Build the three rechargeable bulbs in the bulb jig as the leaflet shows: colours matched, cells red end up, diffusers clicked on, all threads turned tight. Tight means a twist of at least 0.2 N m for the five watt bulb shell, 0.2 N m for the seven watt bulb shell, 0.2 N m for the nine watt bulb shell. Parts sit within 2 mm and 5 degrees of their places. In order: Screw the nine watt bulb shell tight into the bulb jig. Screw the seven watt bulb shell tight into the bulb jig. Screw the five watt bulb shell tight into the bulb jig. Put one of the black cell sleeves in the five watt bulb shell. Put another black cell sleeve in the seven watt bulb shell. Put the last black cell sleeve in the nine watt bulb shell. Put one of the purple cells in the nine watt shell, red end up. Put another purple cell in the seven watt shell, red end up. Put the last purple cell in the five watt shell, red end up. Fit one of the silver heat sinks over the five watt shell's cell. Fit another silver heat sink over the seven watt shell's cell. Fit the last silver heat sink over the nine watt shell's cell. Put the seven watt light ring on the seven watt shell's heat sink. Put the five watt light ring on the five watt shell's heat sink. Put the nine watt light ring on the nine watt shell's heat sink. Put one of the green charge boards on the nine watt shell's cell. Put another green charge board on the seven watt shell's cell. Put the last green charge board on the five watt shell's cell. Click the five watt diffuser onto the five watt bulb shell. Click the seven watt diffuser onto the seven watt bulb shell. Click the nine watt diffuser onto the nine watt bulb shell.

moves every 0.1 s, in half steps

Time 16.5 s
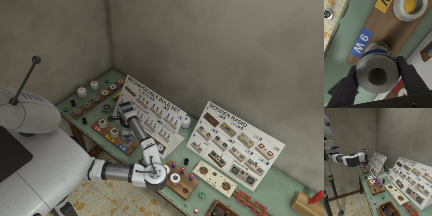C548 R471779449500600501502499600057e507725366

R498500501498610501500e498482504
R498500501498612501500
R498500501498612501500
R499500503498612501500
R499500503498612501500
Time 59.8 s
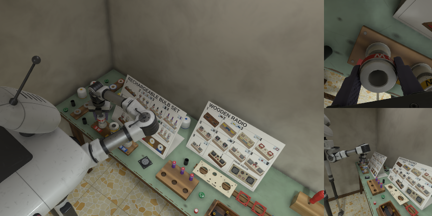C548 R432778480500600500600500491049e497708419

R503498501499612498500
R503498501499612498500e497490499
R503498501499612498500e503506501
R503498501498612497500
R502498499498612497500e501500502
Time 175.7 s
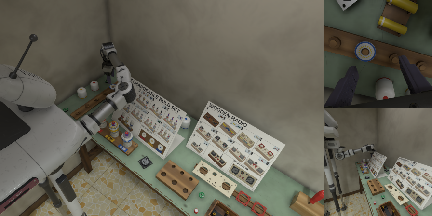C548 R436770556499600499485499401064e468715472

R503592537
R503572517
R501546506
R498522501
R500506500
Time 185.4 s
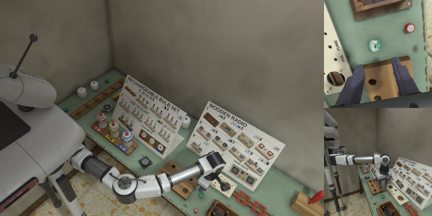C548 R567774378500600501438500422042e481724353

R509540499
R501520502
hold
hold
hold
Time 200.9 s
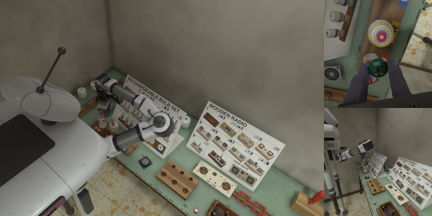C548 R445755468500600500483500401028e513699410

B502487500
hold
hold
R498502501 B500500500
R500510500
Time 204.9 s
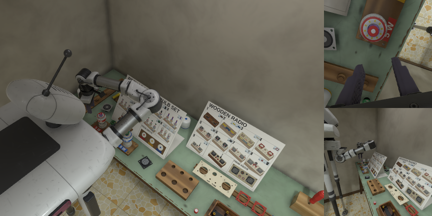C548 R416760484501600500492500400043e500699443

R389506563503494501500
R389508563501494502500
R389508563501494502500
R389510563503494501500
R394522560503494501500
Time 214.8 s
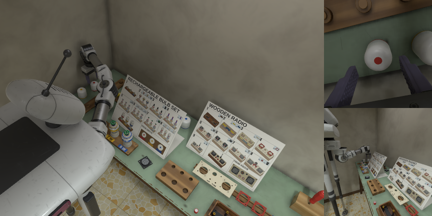C548 R406778560500600500437500422065e446720480

R498534501
R498542501
R499548498
R499546498
R502536499
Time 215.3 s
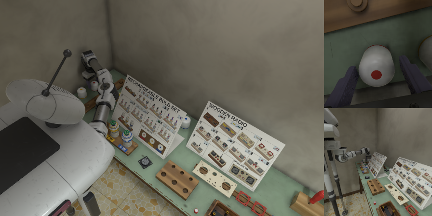C548 R405790560500600500437500422065e446725480

R500524500
R500512500
R500504500
hold
R500500500500500500460
R500500500500500500460
R500500500500500500460
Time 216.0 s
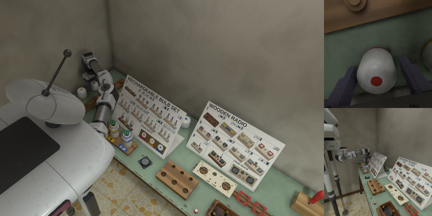C548 R405792561500600500437500422065e446727480

hold
hold
R500500500500500500460
R500500500500500500490
R500500500500500500490
R500500500500500500490
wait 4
R500486500
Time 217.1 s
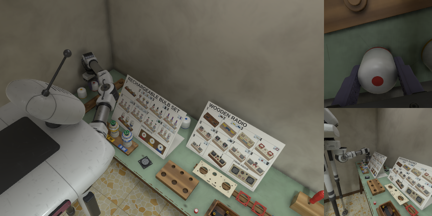C548 R405792561500600500437500422050e446727480

R500468500500498500500
R501438497500488500500
R503412489500478500500
R508398470498470501500
R513396451498466501500
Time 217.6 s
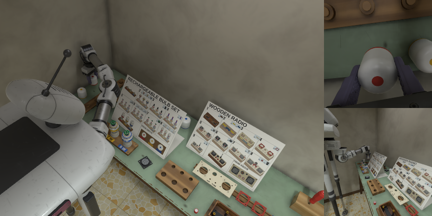C548 R406774557500600500450500414050e450717478

R519412426498466501500
R524432402498466501500
R528458389498464501500
R530478381497464502500e599474444
R530490378497464502500e594484443
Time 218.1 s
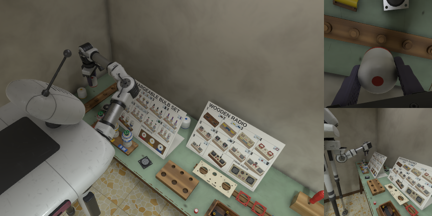C548 R413758531500600501481501402050e476703466

R530496378498466501500e586488441
R529496376497466499500
R529496376496464500500
R529496376497464502500
R530496378498466501500e566506431
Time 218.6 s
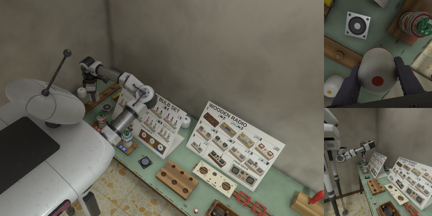C548 R421757498500600501514501401050e497700448

R527496387498468501500
R522498403498472501500
R517500430498480501500
R510500457498488501500
R505500481497494499500
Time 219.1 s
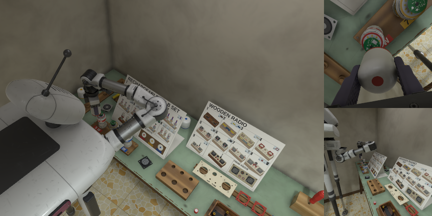C548 R427756476500600501535501406050e508702434

R501500495
hold
hold
R507506508
R514512515
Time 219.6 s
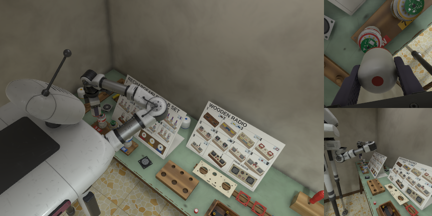C548 R427756475500600500536500407050e508702434

R520522523
R521530525
R512536516
R503538505
R500532500e505520504
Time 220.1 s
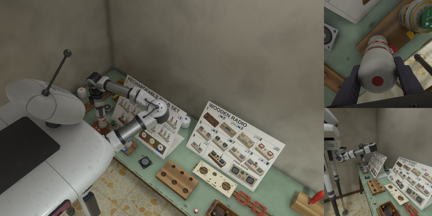C548 R431765480500600500536500407050e509706435

R499524498
R500522500
R500522500
R499524498
R499526498
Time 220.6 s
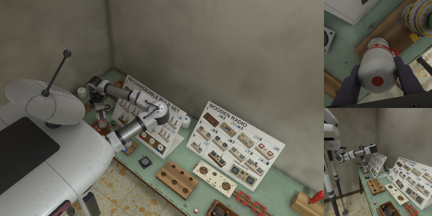C548 R431769480501600501536501407050e510709435

R499528498
hold
hold
R499518498
R500510500
R499502498
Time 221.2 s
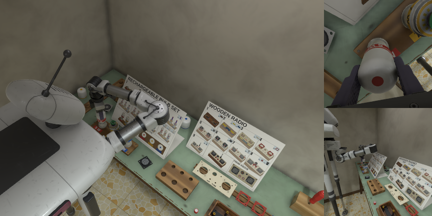C548 R431769480501600501536501407050e510709435

R499494498
hold
R497492499
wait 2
R499492498499500503511
hold
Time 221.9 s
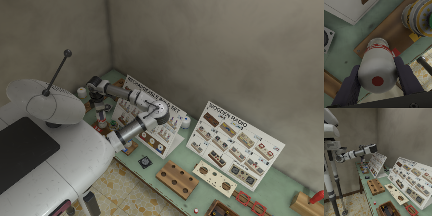C548 R432769480500600501536501407050e510709435

hold
R498492501498500501500
R500496500
hold
hold
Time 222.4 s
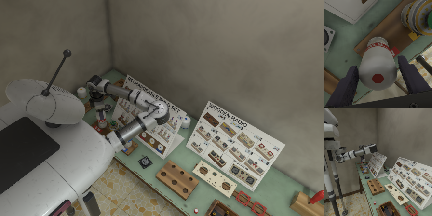C548 R431768480500600500536500407061e510709435

hold
R500488500
R500472500500500500507
R499448503500502500500
R497434506500504500500
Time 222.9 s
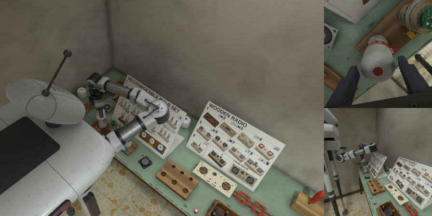C548 R431762480500600500535500407061e509706434

R485448522500508500500
R472472544500510500500e467488543
R454494568499514498500
R441510585500518500500
R434516597500520500500
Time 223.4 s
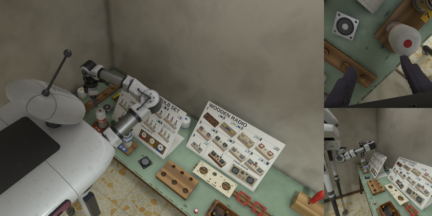C548 R422755494500600500525500403068e498701446

R433516599502520499500
R433518599502520499500
R431518600502522499500
R432518602502522499500e408524565
R432518602503520501500
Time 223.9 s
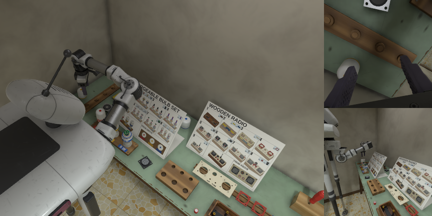C548 R403759521500600499505499400068e474704466

R434524597503520501500
R439534589503520498500
R456552567502518499500
R472566544503516501500
R488558523503510501500
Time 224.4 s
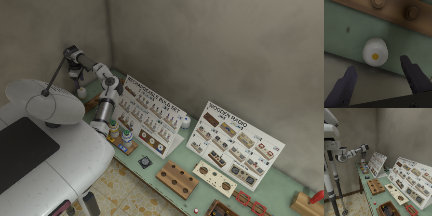C548 R389770541500600499488499401068e452713477

R495540507503506501500
R498518501
hold
hold
R500510500
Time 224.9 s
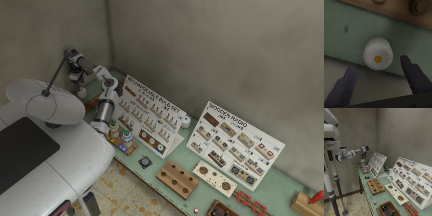C548 R389776542500600500485500401068e452715478

R500522500
R502534499
R502542499
R499546498
R499546498
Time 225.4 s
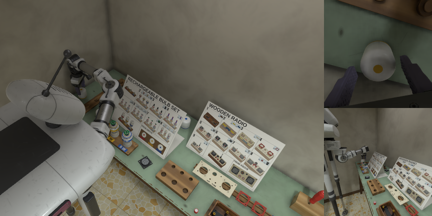C548 R389785542500600500485500401068e453720478

R500536500
R500524500
R500512500
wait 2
R500500500500500500460
R500500500500500500460
R500500500500500500460
